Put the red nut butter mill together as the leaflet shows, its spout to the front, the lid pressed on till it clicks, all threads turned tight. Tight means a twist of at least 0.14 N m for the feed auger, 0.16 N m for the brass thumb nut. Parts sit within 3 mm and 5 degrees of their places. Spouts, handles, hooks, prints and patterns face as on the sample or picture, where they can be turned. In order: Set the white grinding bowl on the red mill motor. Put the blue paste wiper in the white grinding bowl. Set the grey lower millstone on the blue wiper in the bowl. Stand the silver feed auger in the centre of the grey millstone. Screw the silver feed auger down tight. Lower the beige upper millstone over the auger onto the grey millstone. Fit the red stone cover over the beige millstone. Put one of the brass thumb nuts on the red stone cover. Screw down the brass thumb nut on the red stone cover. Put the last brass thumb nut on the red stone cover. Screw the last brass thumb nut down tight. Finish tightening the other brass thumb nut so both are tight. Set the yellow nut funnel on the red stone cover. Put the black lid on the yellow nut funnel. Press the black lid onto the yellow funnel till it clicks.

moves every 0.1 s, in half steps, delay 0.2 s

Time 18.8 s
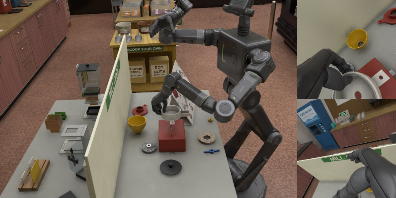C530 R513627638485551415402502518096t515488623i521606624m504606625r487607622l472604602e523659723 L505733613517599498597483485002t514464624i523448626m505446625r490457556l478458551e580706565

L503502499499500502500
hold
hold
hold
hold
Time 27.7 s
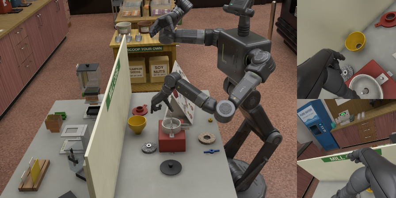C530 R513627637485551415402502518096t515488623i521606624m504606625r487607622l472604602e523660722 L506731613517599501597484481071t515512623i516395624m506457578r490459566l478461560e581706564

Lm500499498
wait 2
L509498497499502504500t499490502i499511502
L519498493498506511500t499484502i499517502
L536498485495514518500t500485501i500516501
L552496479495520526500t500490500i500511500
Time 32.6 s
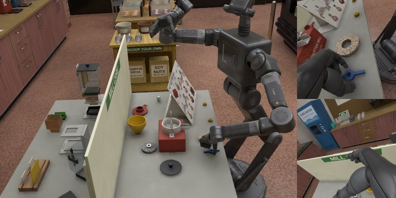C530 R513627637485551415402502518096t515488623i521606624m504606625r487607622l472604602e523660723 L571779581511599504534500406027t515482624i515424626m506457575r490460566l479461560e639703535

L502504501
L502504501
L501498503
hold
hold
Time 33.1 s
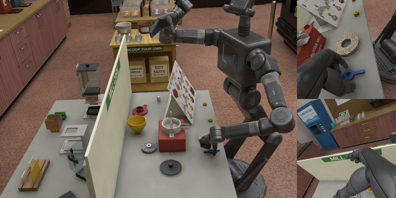C530 R513627637485551415402502518096t515488623i521606624m504606625r487607622l472604602e523660723 L571780581511599504534500406027t515482624i515424626m506457575r490460566l479461560e639703535

hold
L502498501
hold
Lt500498500i500502500
Lt500495500i500506500
hold
Lt500495500i500506500
Lt500496500i500506500
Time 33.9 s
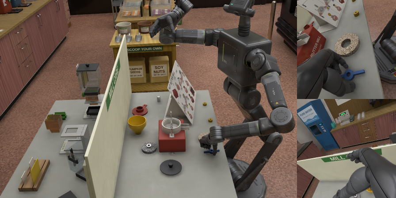C530 R513627637485551415402502518096t515488623i521606624m504606625r487607622l472604602e523660723 L571780581511599504534500406024t515481624i515426626m506457575r490460566l479461560e639703535

Lt500496500i500506500
Lt500495500i500506500
Lt500495500i500506500
Lt500499500i500503500
Lt500495499i500506498m500500499
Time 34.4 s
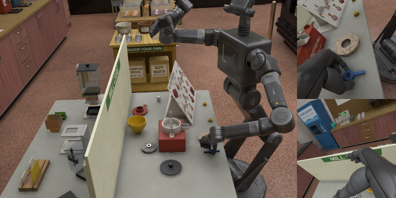C530 R513627637485551415402502518096t515488623i521606624m504606625r487607622l472604602e523660723 L571780581511599504534500406014t515475625i515435626m506457575r490460566l479461560e639703535

Lt500491498i501510497m500500497r500500497l500500498
Lt501487497i502512496
Lm500500497r500500497l501500497
L501494503t501486496i502512496m500500497r500500497l501499497
L501486503t501487497m500500497r500500497
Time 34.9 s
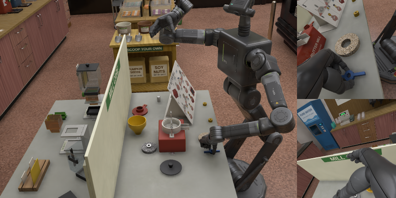C530 R513627637485551415402502518096t515488623i521606624m504606625r487607622l472604602e523660723 L571780581511599504534500406012t515474625i515438626m506456572r490460564l479461558e639703535

L499474502m500500497r500500497l500500498
L500462500m500500497r500500497l500500498
L502460501
L502466504t502487497m500500497r500499497l500499498
L501480503
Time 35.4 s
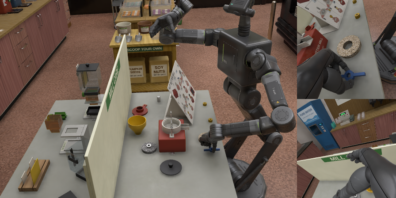C530 R513627637485551415402502518096t515488623i521606624m504606625r487607622l472604602e523660723 L571775581511599504534500406012t515473624i516438625m507456568r490460560l479461554e639701534

Lm500500497l500499498
hold
Lm500499498r499499499l500499499
hold
L499494504500498500500
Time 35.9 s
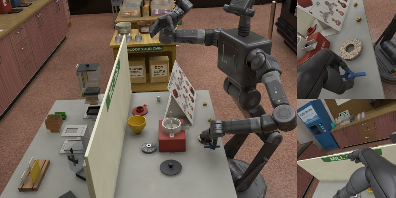C530 R513627637485551415402502518096t515488623i521606624m504606625r487607622l472604602e523660723 L571771581511599504534500406012t515473624i516438625m507456564r490459557l478459551e640699533

L494484506500494500500r500498499
L487470508500488500500
L478452512500482500500
L469434518500474500500
L459412523500464500500
L451400528500458500500
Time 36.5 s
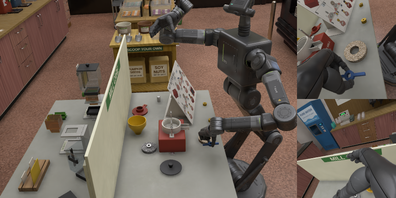C530 R513627637485551416402502518096t515488623i521606624m504606625r487607622l472604602e523660723 L568766583511599505541500409012t515473624i516438625m507455563r490457556l478458551e640698533

L449400531500456500500
L446410532500454500500
L442428534500450500500
L437446535502446501500
L434468539503444499500
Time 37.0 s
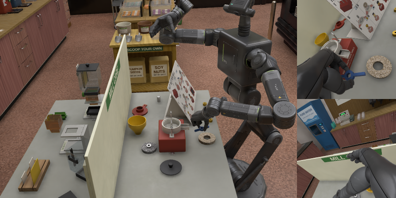C530 R513627637485551415402502518096t515488623i521606624m504606625r487607622l472604602e523660723 L556743589509599509570500428012t515473624i516438625m507455563r490457556l478458551e636694531

L432484539501442498500
L431494541500438500500
L431498541499438502500
L430498542499438502500
L431500541500440500500
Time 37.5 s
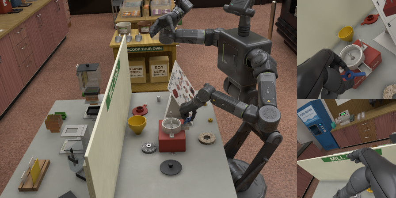C530 R513627637485551416402502518096t515488623i521606624m504606625r487607622l472604602e523660722 L537736599503599513597500476012t515473624i516438625m507455563r490457556l478458551e616704539

L438504536500444500500e419532562
L449510531500452500500e432524556
L460514524499464502500
L475516517499476502500
L488514507500488500500
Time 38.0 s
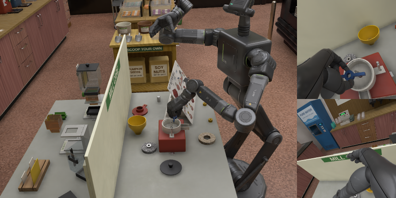C530 R513627637485551415402502518096t515488623i521606624m504606625r487607622l472604602e523659723 L522737607497599513598500520012t515473624i516438625m507455563r490457556l478458551e600711551

L498512503500496500500
hold
hold
L502498501500500500500
hold
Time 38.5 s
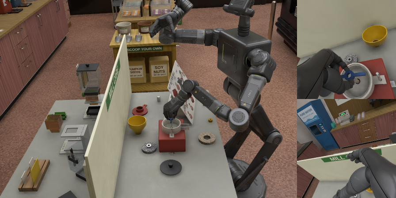C530 R513627637485551415402502518096t515488623i521606624m504606625r487607622l472604602e523660723 L518740609495599512595501531012t515473624i516438625m507455563r490457556l478458551e596714556

Lt503487497i501511497
hold
L503498499
hold
L503498499
L503498499
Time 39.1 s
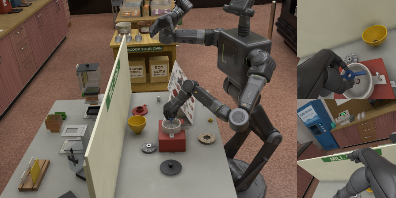C530 R513627637485551415402502518096t515488623i521606624m504606625r487607622l472604602e523660723 L518740609496599512595500531012t516473625i515437626m507455563r490457556l478458551e596714556

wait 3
L503502502500504500500
L506506502498510499500
L506508502498510499500
L503510499
L500510500t500487497i502512497
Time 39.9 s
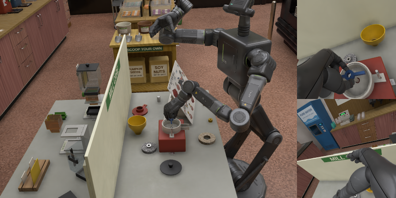C530 R513627637485551415402502518096t515488623i521606624m504606625r487607622l472604602e523660723 L518741609497599512596500527012t516473625i515437626m507455563r490457556l478458551e597714555

L503510499
L502510501
L502510501
L502510501
L502508501
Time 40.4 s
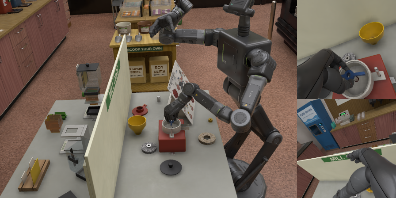C530 R513627637485551415402502518096t515488623i521606624m504606625r487607622l472604602e523660723 L518744609497599512597500526012t515472624i515437626m507455563r490457556l478458551e599715555

L503510499
L502510501
L502510501
L502510501
L502510501
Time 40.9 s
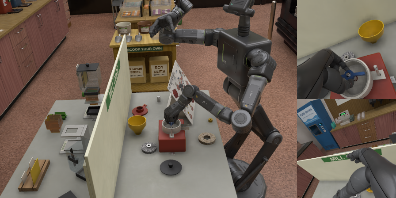C530 R513627637485551415402502518096t515488623i521606624m504606625r487607622l472604602e523660723 L518747609497599512597500526012t515472624i515437626m507455563r490457556l478458551e600716555

L502510501t502488497i502513496
L502510501
L503510499
L503510499
L502510501
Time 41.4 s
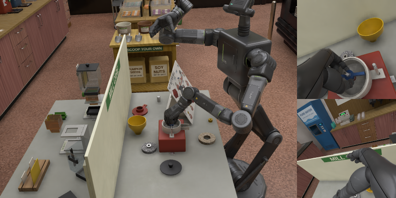C530 R513627637485551415402502518096t515488623i521606624m504606625r487607622l472604602e523660723 L518751609497599512597500526012t515473624i516437626m507455563r490457556l478458551e600717556

L502510501
L502508501
L502508501
L502510501
L502510501
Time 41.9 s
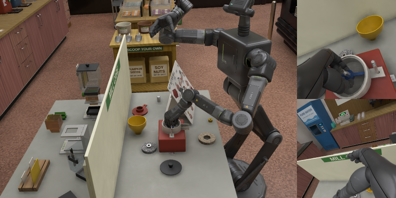C530 R513627637485551415402502518096t515488623i521606624m504606625r487607622l472604602e523660723 L518754609497599512597500526012t515473624i516437626m507455563r490457556l478458551e601718556

L502510501
hold
L502498501
L502498501500500500500
hold
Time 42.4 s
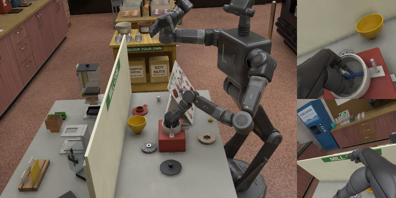C530 R513627637485551415402502518096t515488623i521606624m504606625r487607622l472604602e523660723 L518755609497599512597500526012t515473624i516437626m507455563r490457556l478458551e602719556

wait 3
Lt502488497
L503498499t501494499i500506499
Lt500501500i500499500
hold
Lt500502500i500499500
